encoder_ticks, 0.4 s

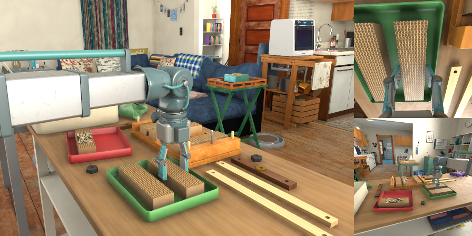R joints -9 89 111 111 0 -89 -80, 725 104 837, 0 0 -100, 100 -2 0, 51. Torso joints 591. Camera 332 -503 1179, 53 80 -27, 83 -55 0
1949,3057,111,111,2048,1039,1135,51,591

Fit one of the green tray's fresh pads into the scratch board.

1949,3083,111,111,2048,1013,1135,48,591
